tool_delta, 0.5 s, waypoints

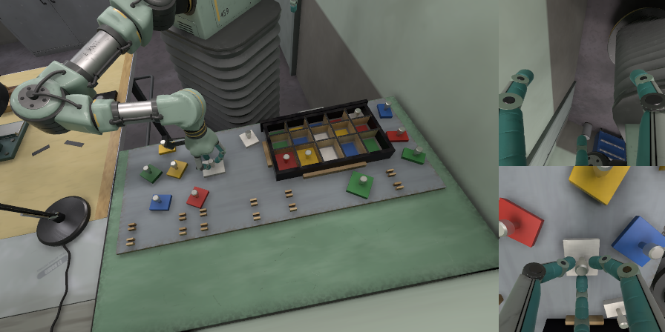R -192 620 404, 0 100 0, 34 0 94, 24, tips 0 -19 147, 17 10 147, -17 10 147. L 139 326 816, 16 91 37, -56 39 -73, 142, tips 0 82 147, 71 -41 147, -71 -41 147. Base. Camera 679, -9 85 52, 99 11 0

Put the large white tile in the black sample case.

R500500502500499500477t500512496i487492495m514492494 L500500500 B500500500
